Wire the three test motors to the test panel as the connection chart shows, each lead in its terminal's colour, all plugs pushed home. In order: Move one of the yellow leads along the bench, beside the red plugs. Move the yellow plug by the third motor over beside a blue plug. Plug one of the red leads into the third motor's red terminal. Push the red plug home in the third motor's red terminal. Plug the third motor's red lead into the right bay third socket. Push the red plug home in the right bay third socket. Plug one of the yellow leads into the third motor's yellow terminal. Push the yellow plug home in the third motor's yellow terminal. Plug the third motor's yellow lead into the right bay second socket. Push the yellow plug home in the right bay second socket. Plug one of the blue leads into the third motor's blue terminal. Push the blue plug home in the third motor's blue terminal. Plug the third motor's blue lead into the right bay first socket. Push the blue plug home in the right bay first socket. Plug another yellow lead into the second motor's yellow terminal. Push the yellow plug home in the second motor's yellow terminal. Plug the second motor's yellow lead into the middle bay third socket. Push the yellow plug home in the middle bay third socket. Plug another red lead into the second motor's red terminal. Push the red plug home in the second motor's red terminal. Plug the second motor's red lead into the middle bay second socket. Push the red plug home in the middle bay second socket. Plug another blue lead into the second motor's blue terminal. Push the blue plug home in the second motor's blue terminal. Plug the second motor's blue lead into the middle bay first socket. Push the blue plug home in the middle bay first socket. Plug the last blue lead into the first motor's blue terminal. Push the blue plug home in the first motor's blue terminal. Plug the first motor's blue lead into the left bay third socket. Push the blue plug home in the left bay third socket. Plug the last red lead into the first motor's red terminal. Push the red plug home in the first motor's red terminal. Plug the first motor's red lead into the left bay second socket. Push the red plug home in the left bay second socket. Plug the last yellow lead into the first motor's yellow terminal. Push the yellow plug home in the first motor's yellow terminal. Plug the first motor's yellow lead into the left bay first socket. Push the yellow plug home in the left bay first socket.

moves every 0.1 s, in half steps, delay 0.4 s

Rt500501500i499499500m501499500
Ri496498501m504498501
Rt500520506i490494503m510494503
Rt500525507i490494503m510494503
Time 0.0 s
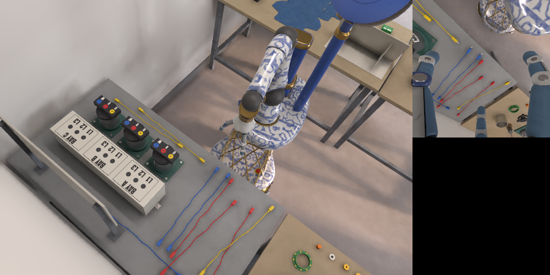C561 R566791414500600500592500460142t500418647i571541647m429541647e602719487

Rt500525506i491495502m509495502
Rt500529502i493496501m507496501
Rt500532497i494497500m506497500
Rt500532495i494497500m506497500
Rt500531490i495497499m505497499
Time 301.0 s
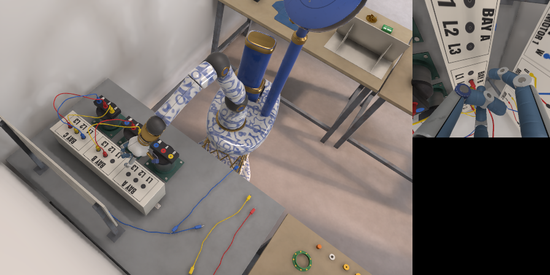C561 R451808385454586477424448461033t500528602i520511647m480511647e534726454

R532502462510464490500
R529504467510462490500e464520494
R526506470510462492500e463524492
R522508470510464492500e466524485
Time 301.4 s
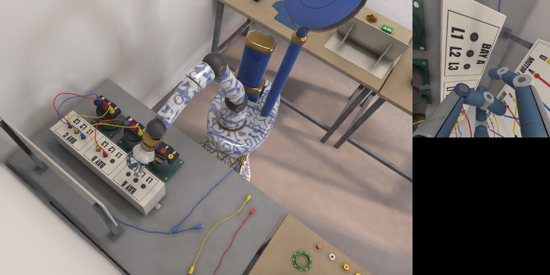C561 R460808376466590472432456441033t500528602i520511647m480511647e531727453

R522508470512464491500e469526478
R521510473513464493500e468528476
R519510475513464495500
R517510476513464495500
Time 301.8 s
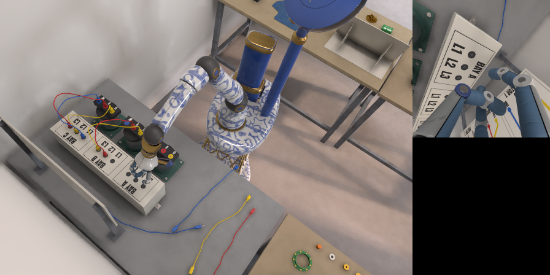C561 R467809368482594472451467420033t500528602i520511647m480511647e522732450

R517512476514464497500
R516512478514464499500
R517512476514464499500
R517512476514464499500
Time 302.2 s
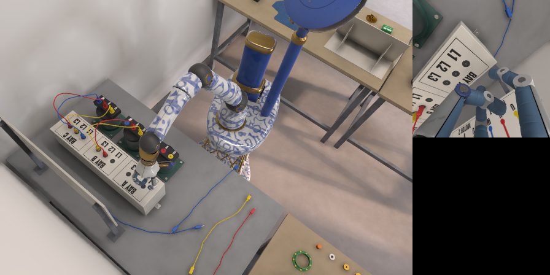C561 R472811363493597478472477407033t500528602i520511647m480511647e516738445

R517512476515464501500
R517510476515464501500
R519510477515464503500
R519512475513464503500
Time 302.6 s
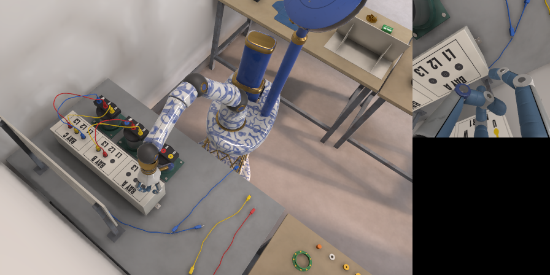C561 R475813359499599486495486401033t500528602i520511647m480511647e514743439

R519512477513464505500
R518512478513464505500
R517510476514464507500
R517512476512464508500
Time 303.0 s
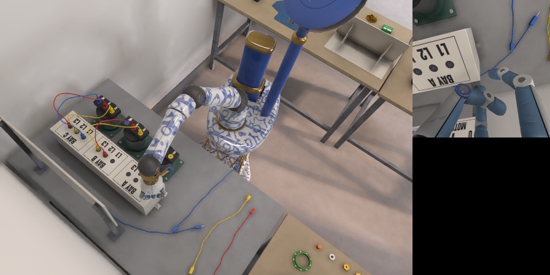C561 R479816353501600498525498403033t500528602i520511647m480511647e513751428

R519512477512466508500
R520510479512466510500
R519510477510464510500
R519512477510462510500
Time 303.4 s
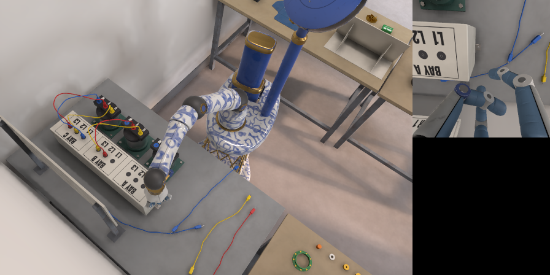C561 R483819349496600507549508413033t500528602i520511647m480511647e516756419

R519512477508464510500
R519512477509464512500
R520510479509464512500
R520512479507464513500
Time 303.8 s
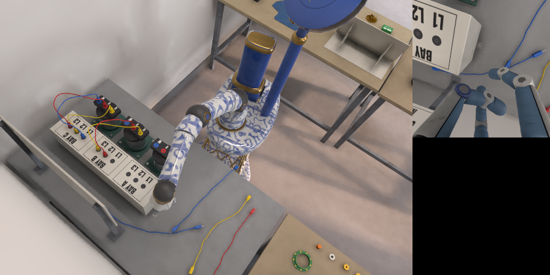C561 R487821344487598513569518430033t500528602i520511647m480511647e520759413

R520512479505464513500e511494495
R520512481505464513500e508492500
R519514485505464513500
R522514487503462514500
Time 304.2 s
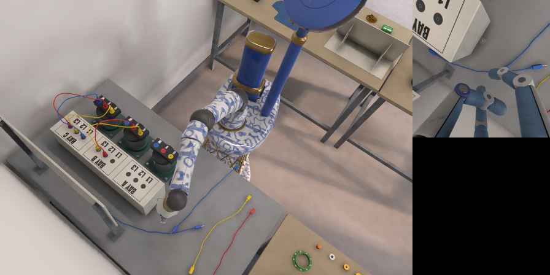C561 R490823340477596515582527449033t500528602i520511647m480511647e523760410

R521516491501462514500
R521518495501464514500
R520518498501464512500
R520520500501464512500
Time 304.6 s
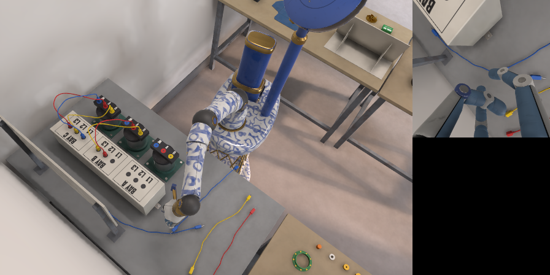C561 R494826336465593511589537473033t500528602i520511647m480511647e525758410

R519522504499464513500
R522522505497462513500
R521524512497462513500
R520526514496464511500e499476525
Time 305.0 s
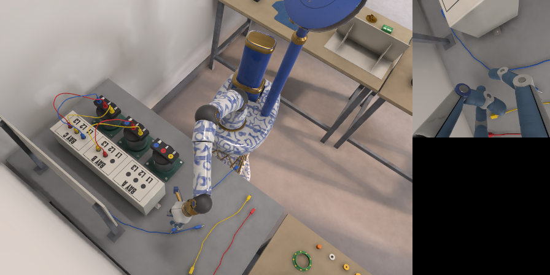C561 R498830334453588499588547501033t500528602i520511647m480511647e528752413

R520528516496464511500
R520528516496464511500
R521528520494464512500
R519528520494464510500
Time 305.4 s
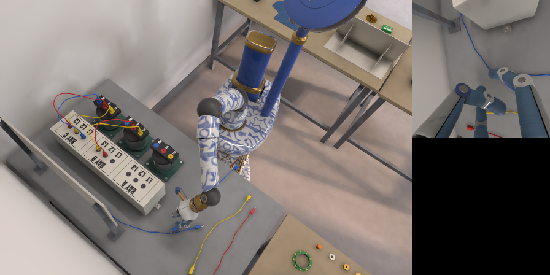C561 R502835335447583486581555521033t500528602i520511647m480511647e529747417

R519530520494462510500
R516534517492464508500
R511548512493468506500e476514501
R505560503495474505500e462534488
